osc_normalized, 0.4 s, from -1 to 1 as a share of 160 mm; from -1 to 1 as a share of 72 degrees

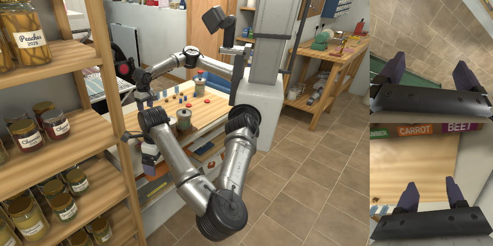R 564 35 169, 1 1 -100, 33 94 1, 54. L 299 449 223, 0 0 -100, 0 -100 0, 94. Base. Camera 27 944 756, 27 -79 -56, -95 -32 0

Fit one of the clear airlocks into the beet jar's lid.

[0.169, -0.570, -0.099, -0.002, 0.002, 0.352, -0.15, 0.000, 0.000, 0.000, 0.000, 0.000, 0.000, -1.00, 0.000, 0.000, 0.000]
